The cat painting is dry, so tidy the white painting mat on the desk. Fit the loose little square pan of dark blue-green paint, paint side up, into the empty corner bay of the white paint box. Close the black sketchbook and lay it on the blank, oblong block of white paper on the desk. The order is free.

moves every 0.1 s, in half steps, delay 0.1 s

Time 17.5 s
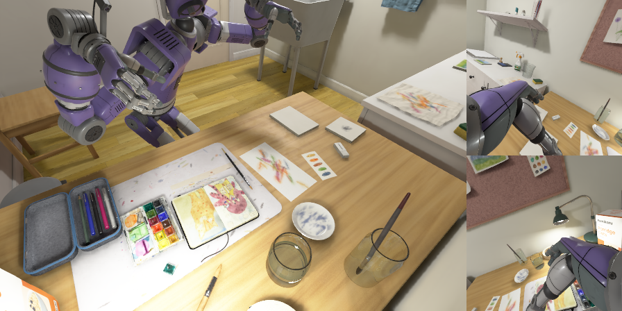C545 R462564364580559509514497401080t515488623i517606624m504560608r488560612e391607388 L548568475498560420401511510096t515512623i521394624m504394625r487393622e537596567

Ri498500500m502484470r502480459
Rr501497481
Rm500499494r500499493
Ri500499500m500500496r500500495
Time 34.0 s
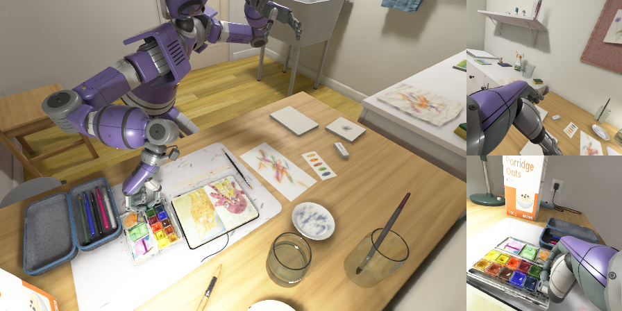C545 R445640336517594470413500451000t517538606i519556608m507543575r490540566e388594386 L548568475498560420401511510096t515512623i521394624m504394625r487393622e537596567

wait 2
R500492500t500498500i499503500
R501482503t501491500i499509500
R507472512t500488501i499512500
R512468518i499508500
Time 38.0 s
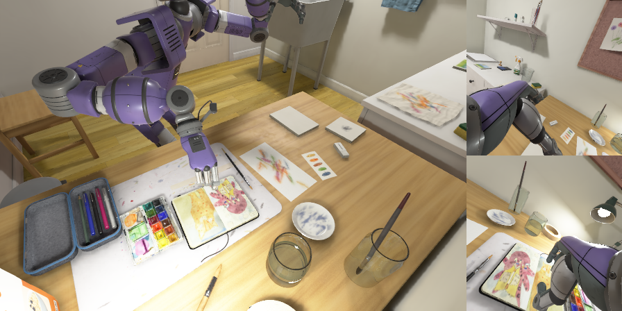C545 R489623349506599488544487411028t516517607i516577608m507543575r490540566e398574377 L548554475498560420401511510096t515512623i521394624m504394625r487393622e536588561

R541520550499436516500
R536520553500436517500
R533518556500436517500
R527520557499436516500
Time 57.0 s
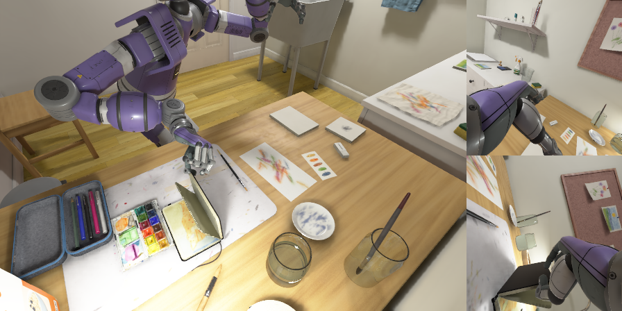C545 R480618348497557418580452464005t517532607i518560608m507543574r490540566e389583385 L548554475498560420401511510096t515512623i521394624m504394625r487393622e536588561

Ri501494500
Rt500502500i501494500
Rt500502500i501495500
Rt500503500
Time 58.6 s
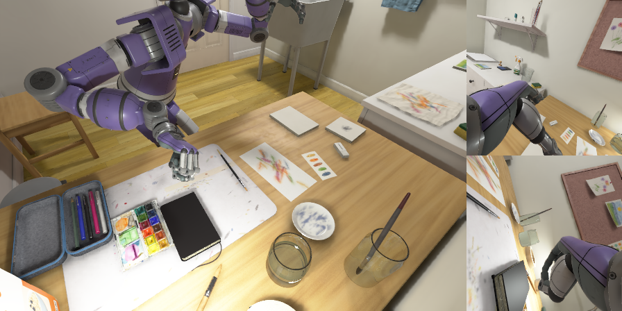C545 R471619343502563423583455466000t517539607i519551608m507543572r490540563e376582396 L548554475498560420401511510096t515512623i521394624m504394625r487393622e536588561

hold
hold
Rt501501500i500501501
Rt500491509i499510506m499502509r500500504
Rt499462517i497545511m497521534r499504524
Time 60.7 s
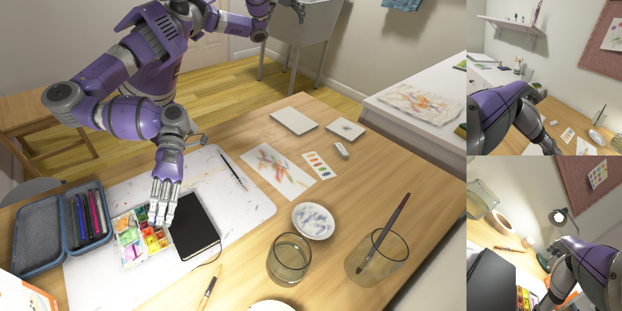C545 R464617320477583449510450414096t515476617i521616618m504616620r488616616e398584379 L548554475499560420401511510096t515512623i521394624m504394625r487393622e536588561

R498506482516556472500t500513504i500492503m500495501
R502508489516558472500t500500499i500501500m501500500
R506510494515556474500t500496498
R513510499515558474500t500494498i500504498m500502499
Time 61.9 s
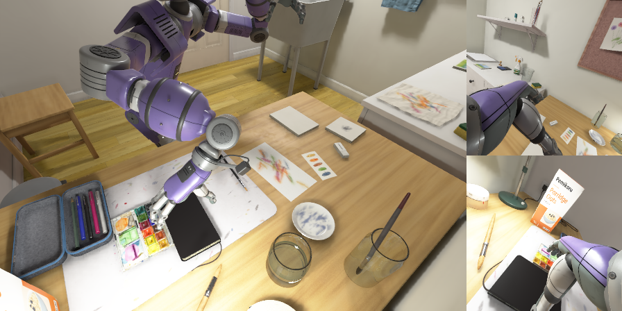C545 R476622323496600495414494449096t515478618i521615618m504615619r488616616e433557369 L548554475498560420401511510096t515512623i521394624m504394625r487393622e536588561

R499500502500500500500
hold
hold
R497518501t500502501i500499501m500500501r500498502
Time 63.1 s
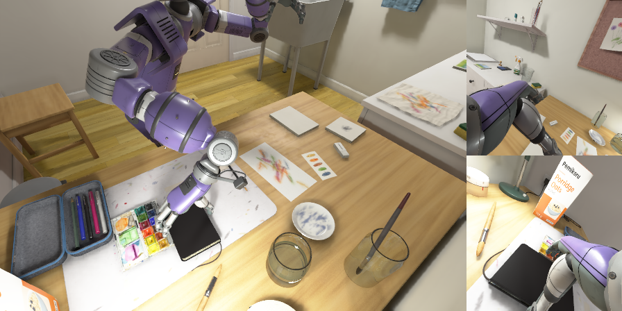C545 R475636324495600495414494450096t515489621i521608621m504611621r488614618e437560369 L548554475498560420401511510096t515512623i521394624m504394625r487393622e536588561

R518506509t500494499i500506498m500502500r500498501
R521500512t500487496r499500500
R521502512t500487496i500506498
R521500512t500495498i500501500r500501500
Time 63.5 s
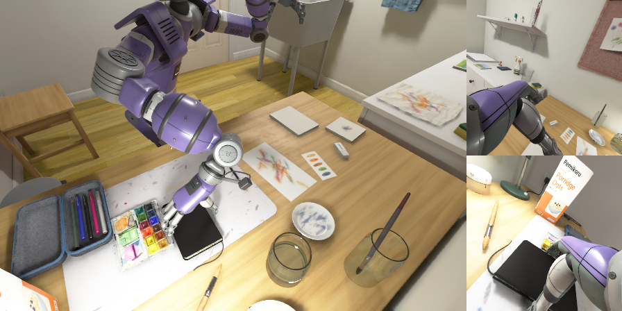C545 R479637326495600495414493450096t515481619i521613620m504613621r487614618e441559369 L548554475498560420401511510096t515512623i521394624m504394625r487393622e536588561

R519500511
R510502507t500501500
R500504500
R493506496
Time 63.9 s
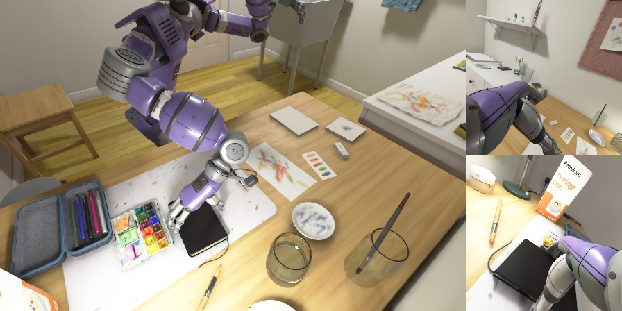C545 R481637328495600495414493450096t515480619i521613620m504614621r487614618e443558369 L548554475498560420401511510096t515512623i521394624m504394625r487393622e536588561

R493508496
hold
R498502499
hold
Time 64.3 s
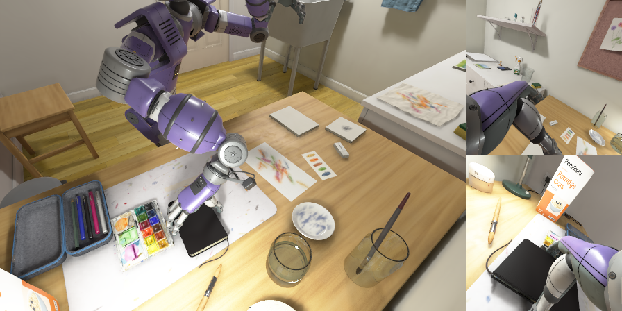C545 R480639327495600495414494450096t515481619i521613620m504614621r487614618e443559369 L548554475498560420401511510096t515512623i521394624m504394625r487393622e536588561

hold
R498500499t500502502i500496502m500498502r500495502
Rt500504503i500494504m500495503r500493503
Rt500505503m500495503r500494503
Rt500506503i500494503m500494503r500496502
Rt500506502i500499500m500495501r500496501
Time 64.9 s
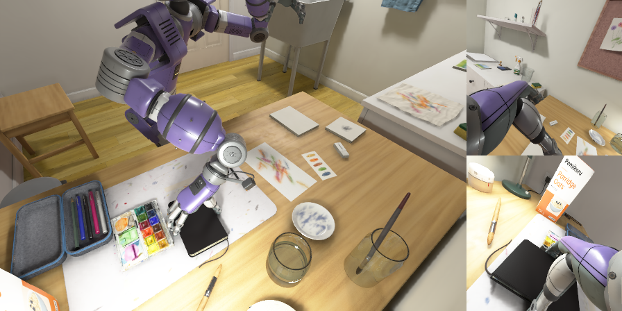C545 R480639327495600495414494450096t515485622i521608623m504609624r488607621e442559369 L548554475498560420401511510096t515512623i521394624m504394625r487393622e536588561

Rt500501501m500495501r500495500
Rm500495500r500495500
Rm500495500r500495500
Rm500495500r500501500
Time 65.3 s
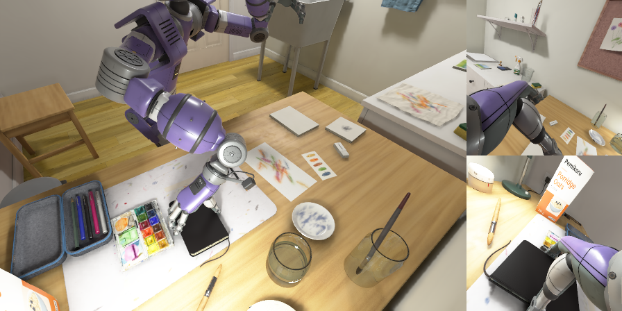C545 R480638327495600495414493450096t515483621i521606624m504602625r488602622e442559369 L548554475498560420401511510096t515512623i521394624m504394625r487393622e536588561

Rm500495500
R500500500t500512504i500495502m500498500r500499500
R500496500t500525506i500487503m500495500r500497501
R498490499t501538506i500481504m500491500r500495501
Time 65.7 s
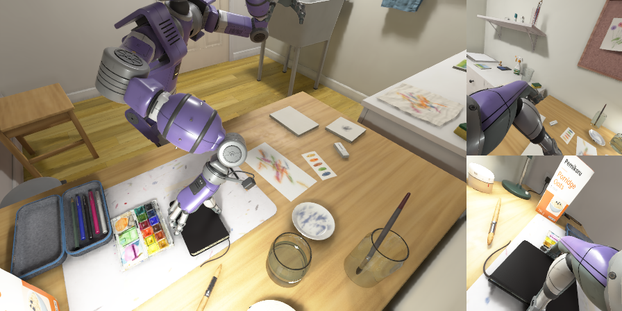C545 R480638327496600495414494450096t515486622i521605625m504600625r488602622e442559369 L548554475498560420401511510096t515512623i521394624m504394625r487393622e536588561

R498480499t501540505i500479504m500488500r500494501
R500472500t500537504i500478504m500487500
R500468500r500494501
R500466500r500494501
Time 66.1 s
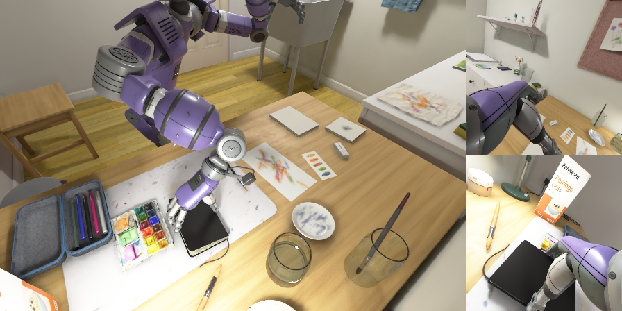C545 R480632327496600495414494450072t515506627i521593627m504592625r488597622e440557369 L548554475498560420401511510096t515512623i521394624m504394625r487393622e536588561

R498468499t502528498i500484500m500492499r500497500
R500466500t502518497i500488499m500494500
R502476501t503528487i500473492m500475497r500498500
Rt502528486i500470491m500469496r500498500
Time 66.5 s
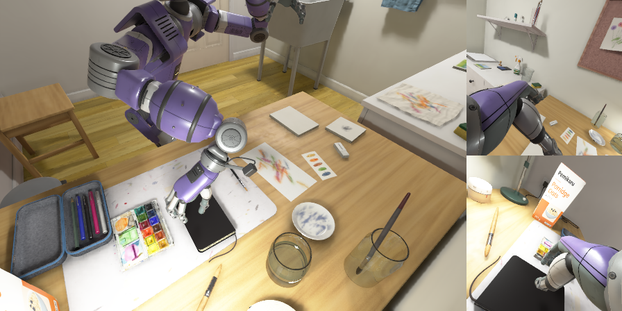C545 R480626327496600495414494450031t517533625i521576627m504583625r488594622e438556369 L548554475498560420401511510096t515512623i521394624m504394625r487393622e536588561

R500500500t498494502i500495500m500498501r500500499
Ri500504503m500510502r500498499
Rt498487506i500502502m500506502r500497499
Rt499499501i500496500m500496500r500495500
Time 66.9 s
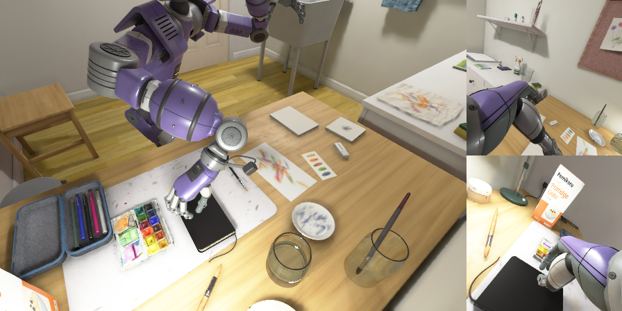C545 R480626327495600495414494450018t515534624i521562625m504572625r488591621e438556369 L548554475498560420401511510096t515512623i521394624m504394625r487393622e536588561

Rt500504500m500495500r500495500
Ri500496500m500495500r500495500
Rt500503500i500496500m500496500r500495500
Rt500503500i500496500m500495500r500495500
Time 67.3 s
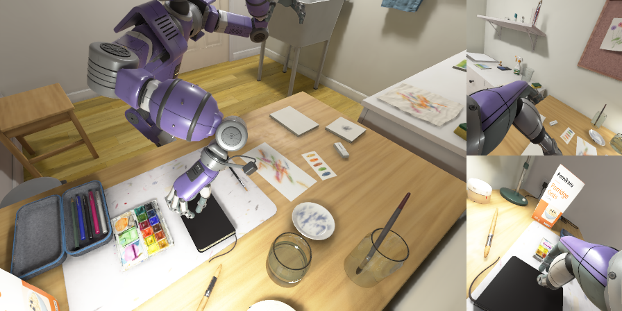C545 R480626327495600495414494450009t515538624i521558625m504565625r488586621e438556369 L548554475498560420401511510096t515512623i521394624m504394625r487393622e536588561

Rt500503500i500496500m500495500r500495500
Rt500503500i500496500m500495500r500495500
Rt500499500i500499500r500490501
Rt501493499i500510500m500504500r500485500
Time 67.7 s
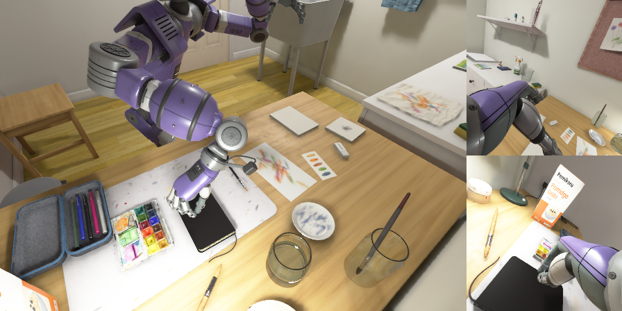C545 R480626327495600495414494450000t515541625i521553626m504559625r488579622e438556369 L548554475498560420401511510096t515512623i521394624m504394625r487393622e536588561

Rt500487500i500514500m500509500r500492500
Rt500483500i500518501m500514500r500504499
Rt500480500i500515500m500516500r500512500
Rt500479500i500517500m500517500r500511500
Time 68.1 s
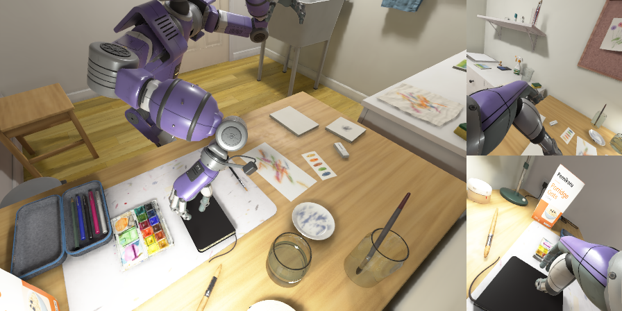C545 R480626327495600495414494450035t515523624i521572626m504574625r488575622e438556369 L548554475498560420401511510096t515512623i521394624m504394625r487393622e536588561

Rt500480500i500518500m500513501r500516500
Rt500481500i500518500m500515501r500519500
Rt500482499i500516500m500517500r500519500
Rt500484498i500515498m500517499r500518498
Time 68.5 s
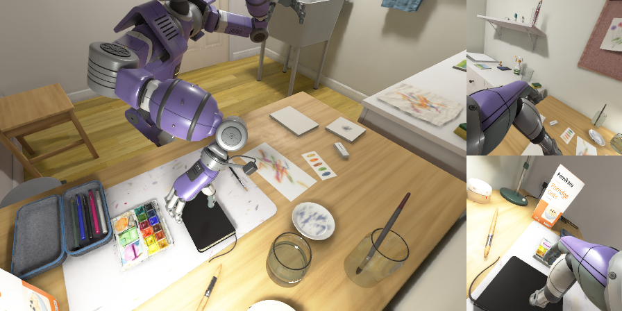C545 R480626327495600495414494450077t515500625i521593626m504591626r488594622e438556369 L548554475498560420401511510096t515512623i521394624m504394625r487393622e536588561

Rt500484495i500518494m500517496r500514497
Rt500484493i500516492m500515493r500513494
Rt501491496i500507497m500503498r500501499
R508506503t500504502i500496502m500498502r500498502
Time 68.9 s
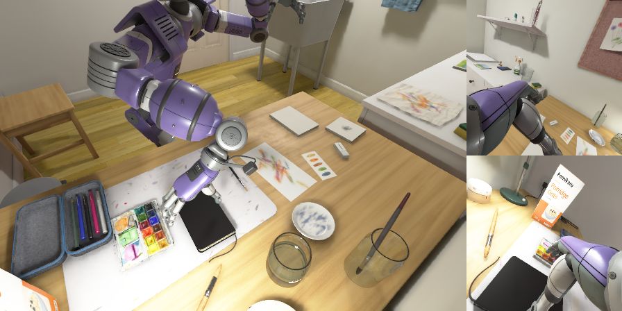C545 R480626327495600495414494450096t516479618i521614619m504612621r487613618e438556369 L548554475498560420401511510096t515512623i521394624m504394625r487393622e536588561

R516512508501498498500t500504502i500497502m500500502r500499501
R519518511t499503501
R515520510
R511522505
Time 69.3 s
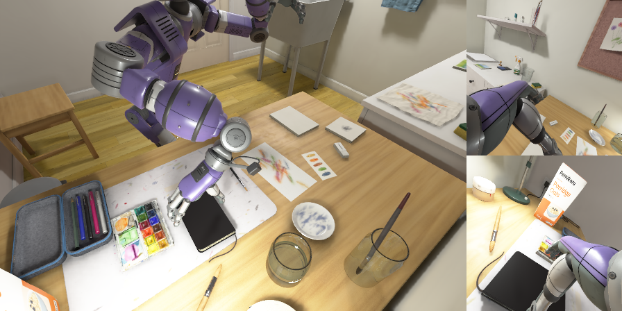C545 R482629329496600496414494449096t515483620i521611622m504611623r487611619e440556369 L548554475498560420401511510096t515512623i521394624m504394625r487393622e536588561

R506524502500498500500
R502524501
R500522500
R500518500
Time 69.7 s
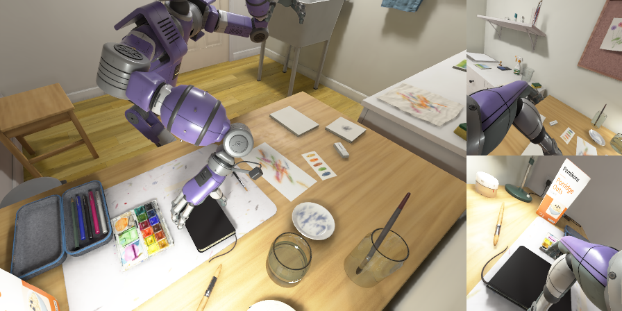C545 R483634329496600496415494448096t515483620i521611622m504612623r487612619e443557369 L548554475498560420401511510096t515512623i521394624m504394625r487393622e536588561

R500518500
R500518500
R500516500
R500510500
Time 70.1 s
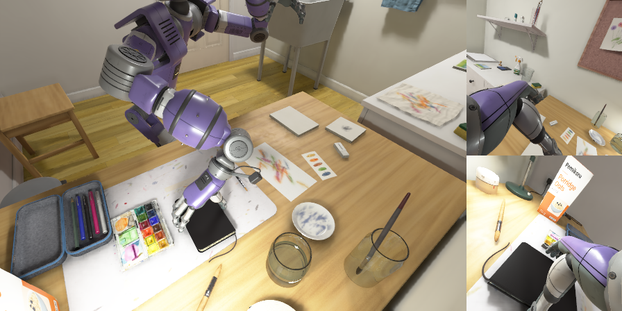C545 R484637329496600495415494448096t515483620i521611622m504612623r487612619e445558370 L548554475498560420401511510096t515512623i521394624m504394625r487393622e536588561

hold
R500500500
hold
Rt500502501i500497502m500497501r500499501
Rt500504502i500494503m500494502r500496502
Rt500504502i500493503r500496503
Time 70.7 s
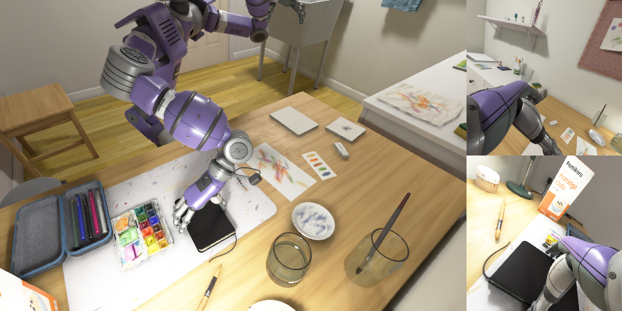C545 R484638329496600495415494448096t515485621i521609623m504609624r487610620e445558370 L548554475498560420401511510096t515512623i521394624m504394625r487393622e536588561

Rt500504502i500493502m500495501r500496502
Rt500501501i500498501m500496501r500495501
Rt500498499i500501499m500494500r500494500
Ri500502499m500494500r500495500
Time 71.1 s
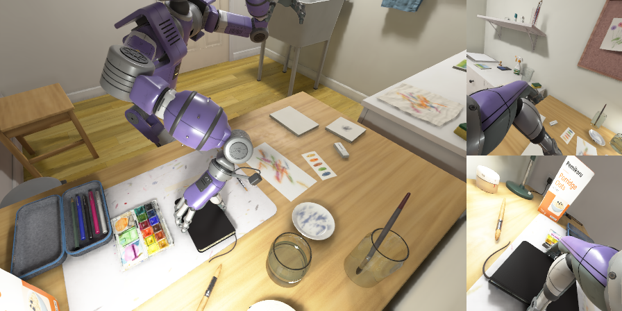C545 R484638329496600495415494448096t514484622i521605624m504602625r488603622e445558370 L548554475498560420401511510096t515512623i521394624m504394625r487393622e536588561

Rm500495500r500495500
Rt501517506i500496502m500498501r500498500
Rt501532508i499488504m500496501r500497501
Rt501542506i499481504m500491501r500494501
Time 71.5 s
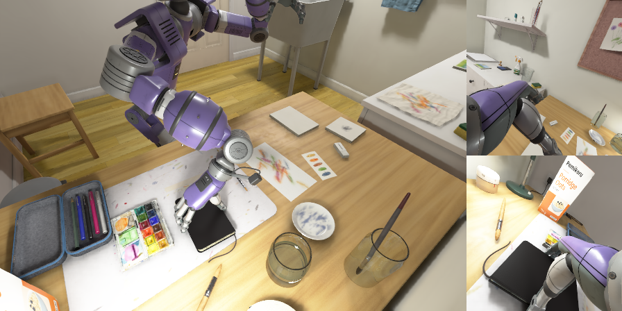C545 R484638329496600496415495448096t516487623i521606624m504602625r487603621e445558370 L548554475498560420401511510096t515512623i521394624m504394625r487393622e536588561

Rt499538504i499480504m501488500
Ri500480504m501487500
Rr501492502
hold
hold
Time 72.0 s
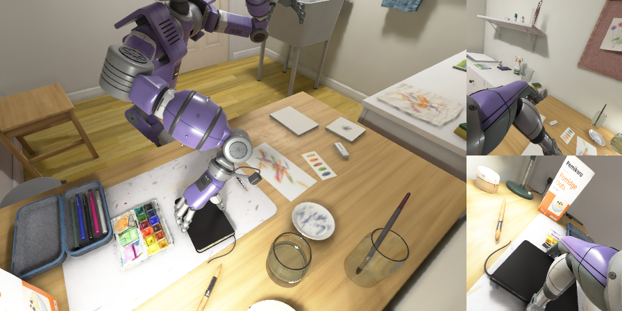C545 R484638329497600496415495448096t515488623i521605624m504601625r488602622e445558370 L548554475498560420401511510096t515512623i521394624m504394625r487393622e536588561

Rt498532504i500483504r501493501
Rt498527504i500486503m500490500r501494501
Rt497524504i500488503m500491500r501495501
Rt497521504i500489503m500492501
Rt497520504i500490503m501493501
Rt498519504i500491503r500496501
Rt498522504i500489503
Rt498526504i500486503m500491500r500495501
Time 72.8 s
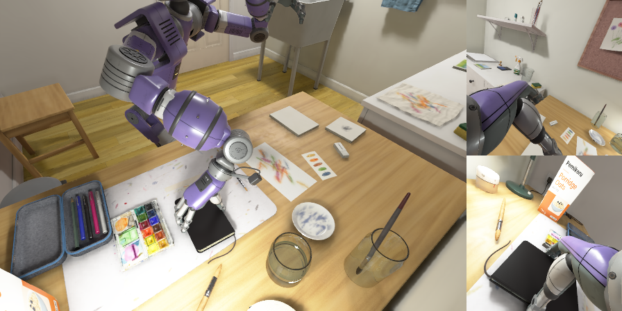C545 R484638329497600496415495448096t514487623i521605624m504601626r488603622e445558370 L548554475498560420401511510096t515512623i521394624m504394625r487393622e536588561

hold
R500500500t499527505
R500496500
R500492500
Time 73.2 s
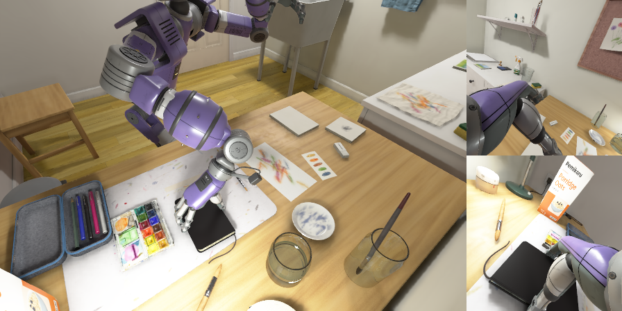C545 R484638329496600495415494448096t513487623i521604625m504600626r488602622e445558370 L548554475498560420401511510096t515512623i521394624m504394625r487393622e536588561

R500490500
R500488500
R500486500t501528505i499490502m500493500
R500484500
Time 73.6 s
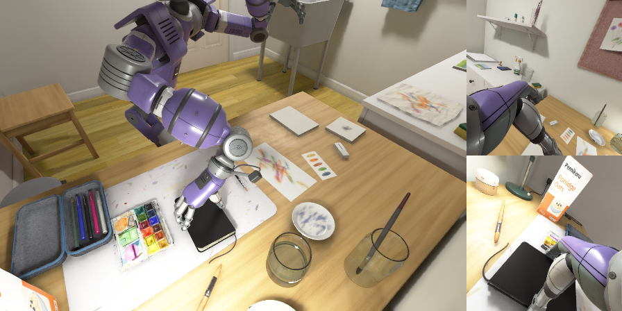C545 R483635329497600495415495448096t513487623i521602625m504599626r488601622e444557369 L548554475498560420401511510096t515512623i521394624m504394625r487393622e536588561

R500486500
R500496500t503524502i500491502m500493500
Rt502514499i500495500m500494499
Ri500497500
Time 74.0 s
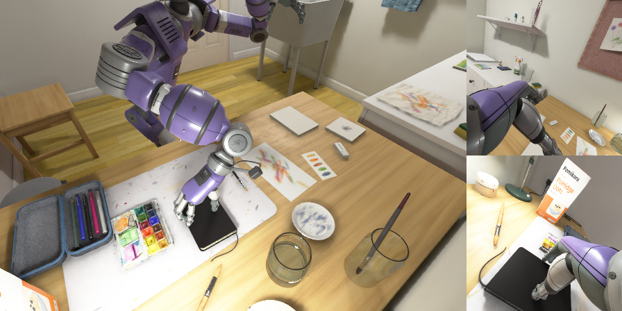C545 R484633329497600496415495448061t514514628i520588629m504592626r488598623e443556369 L548554475498560420401511510096t515512623i521394624m504394625r487393622e536588561

Rt501506498i500497499m500496499
Rt501519492i500479494m500479498
Rt499495499i501500498m500491501r500503499
Rt499501500i501517498m500500501r500499499
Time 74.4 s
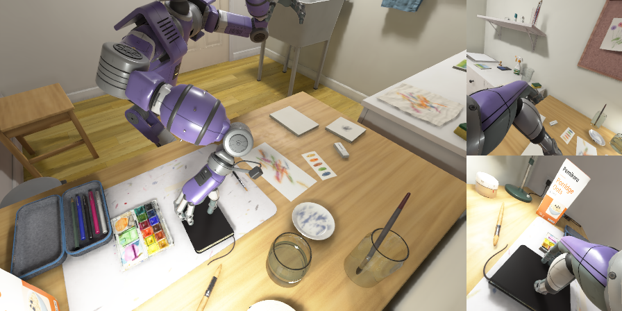C545 R484633329496600496415494448026t516533623i520572626m504576624r488598623e443556370 L548554475498560420401511510096t515512623i521394624m504394625r487393622e536588561

Rt499496502i500516500m500501501r500498499
Ri500500499m500495500r500496500
Rt500503500i500497500m500494500r500496500
Rt500504500i500495500m500494500r500495500
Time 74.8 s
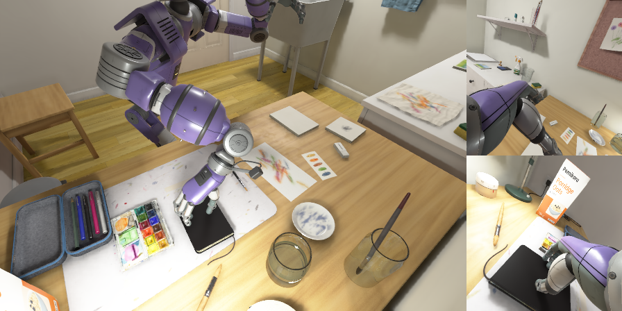C545 R483633329496600495415494448038t515528625i521588625m504575626r488596622e443556370 L548554475498560420401511510096t515512623i521394624m504394625r487393622e536588561

Ri500495500m500494500r500496500
Rm500494500r500495500
Rt500502500i500495500m500494500r500495500
Rt500503500i500495500m500494500r500495500
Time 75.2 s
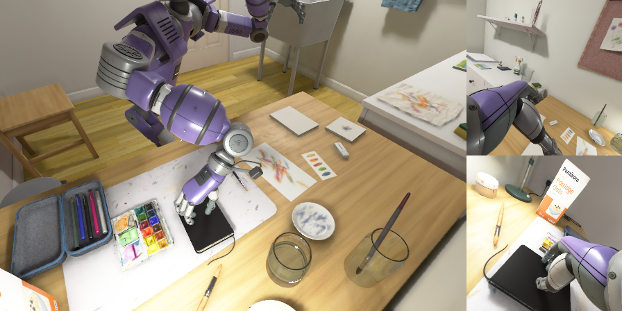C545 R484633329496600495415494448027t515532625i521581625m504567626r488589622e443556370 L548554475498560420401511510096t515512623i521394624m504394625r487393622e536588561

Rt500503500i500495500m500494500r500495500
Rt500504500i500495500m500494500r500495500
Rt500504500i500495500m500494500r500495500
Rt500504500i500495500m500494500r500495500
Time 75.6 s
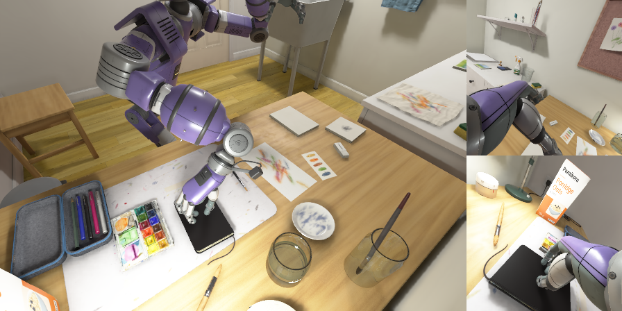C545 R484633329496600495415494448016t515536625i521574625m504559626r488583622e443556370 L548554475498560420401511510096t515512623i521394624m504394625r487393622e536588561

Rt500504500i500495500m500494500r500495500
Rt500504500i500495500m500494500r500495500
Rt500504500i500494500r500495500
R500496500t500491500i500493500m500510500r499488500
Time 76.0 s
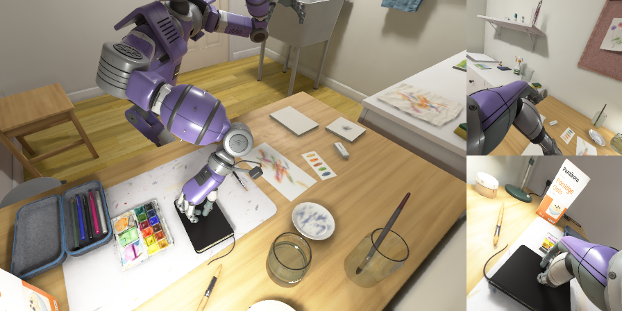C545 R484633329496600495415494448005t515540625i521569626m504553626r488577622e443556370 L548554475498560420401511510096t515512623i521394624m504394625r487393622e536588561

R500486500t500484500i500501500m500517500r500492500
R500484500t500480500i500509500m500522501r500501500
R500490500t499481500i500515500m500518500r500511500
Rt500482499i500516500m500517499r500515500
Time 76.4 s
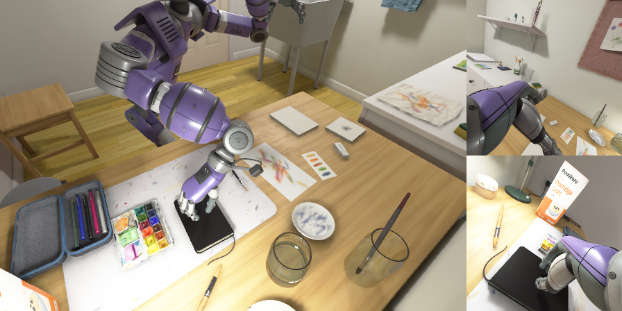C545 R484631329496600495415494448026t515527625i521568626m504568626r488569622e442556370 L548554475498560420401511510096t515512623i521394624m504394625r487393622e536588561

Rr500511500
hold
hold
hold
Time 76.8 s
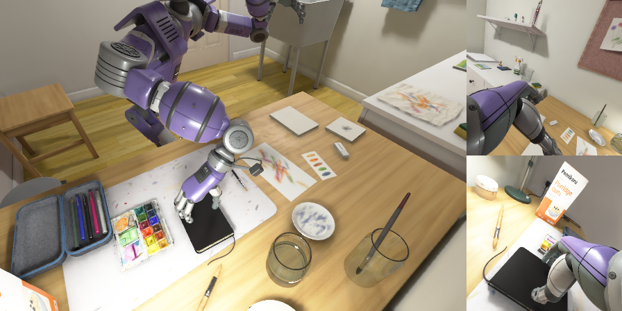C545 R484630329496600495415494448060t515510624i521584626m504585625r487584622e442556370 L548554475498560420401511510096t515512623i521394624m504394625r487393622e536588561

Rt500495500i500506500m500505500r500506500
Rt500489500i500511500m500510500r500511500
Rt500485500i500515500m500515500r500515500
Rt500484499i500515499m500516500r500516499
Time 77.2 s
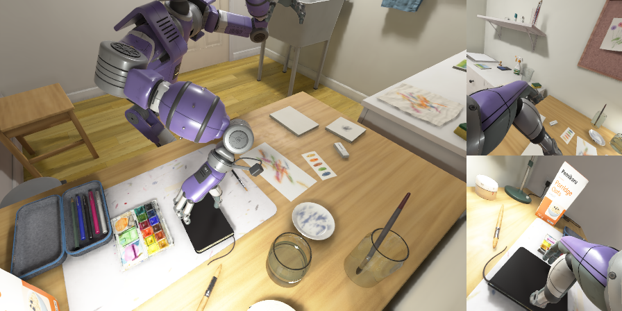C545 R484630329496600495415494448081t515499624i521596626m504595626r487596622e442556370 L548554475498560420401511510096t515512623i521394624m504394625r487393622e536588561

Rt500484496i500516495m500517497r500516496
Rt500485494i500515493m500515494r500516494
Rt500483491i500516490m500513492r500515491
Rt499483489i500518487m500516488r500514490
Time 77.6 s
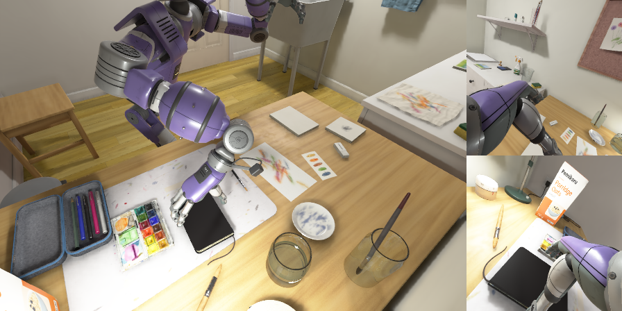C545 R484630329496600495415494448096t516478618i521616618m504615620r487616616e442556370 L548554475498560420401511510096t515512623i521394624m504394625r487393622e536588561

Rt499486489m500511491r500514489
Rt500492492i500508493m500511492r500509493
Rr500505496
Rt500499498r500502498
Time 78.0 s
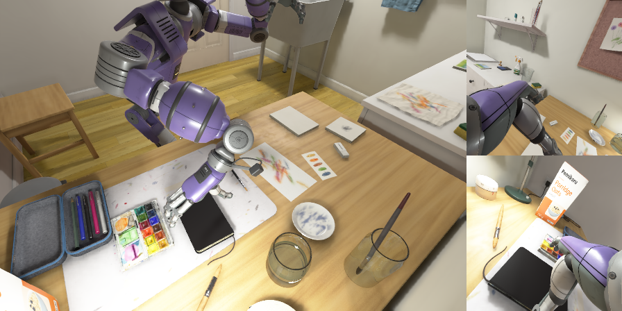C545 R484630329496600495415494448096t515464607i521629608m504630609r487630605e442556370 L548554475498560420401511510096t515512623i521394624m504394625r487393622e536588561

R500502500499502497500t500506506i500494505m500494505r500495505
R500508500497504493500t500512510i500488510m500487510r500488510
R502512501498504492500i500488510m500487510r500488510
R500516500499502494500t500509506i500488509m500488509r500487509
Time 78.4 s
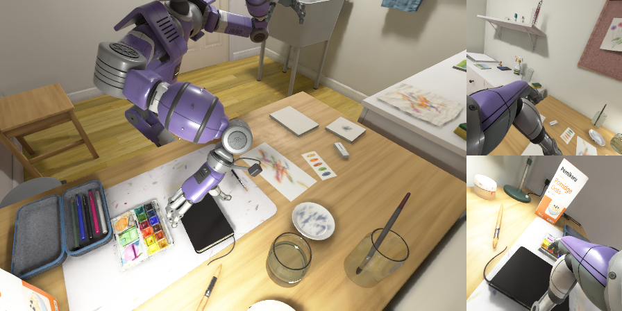C545 R484631329499600494414496450096t515472614i521621615m504621616r487622612e442556369 L548554475498560420401511510096t515512623i521394624m504394625r487393622e536588561

R500516500i500493504m500495503r500494504
R500516500t500504502i500495503m500495503r500495503
R502514501t500503502r500498501
R500516500i500497501m500498501
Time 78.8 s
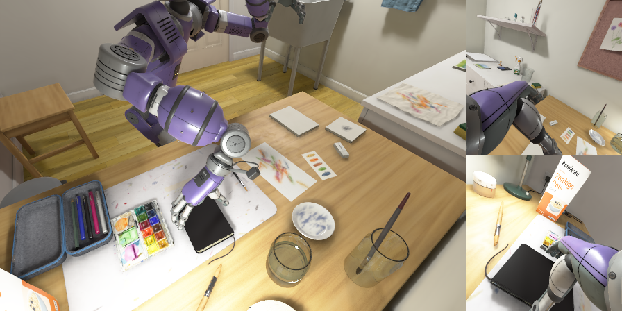C545 R484635329500600494413498450096t515480619i521612621m504612623r487612619e442557369 L548554475498560420401511510096t515512623i521394624m504394625r487393622e536588561

R500516500t500504501i500493502m500496501
R500516500t500498499i500500499m501500500
R502512501t500501500i500503499m500501500
R503508502
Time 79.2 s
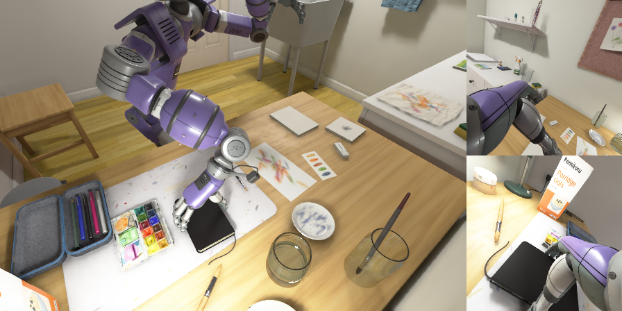C545 R484638329500600494413498450096t515481620i521608622m504610623r487612619e443558369 L548554475498560420401511510096t515512623i521394624m504394625r487393622e536588561

Ri500501500
hold
R502498501
hold
hold
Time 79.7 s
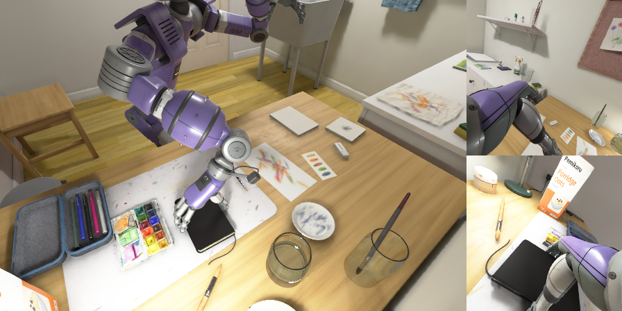C545 R484638330500600494413498450096t515483620i521611621m504611623r487612619e444558369 L548554475498560420401511510096t515512623i521394624m504394625r487393622e536588561

Rt500504502i500494503m500494502r500494503
hold
Rt500503502i500499500m500495502r500495502
Rt500502502m500496501r500495500
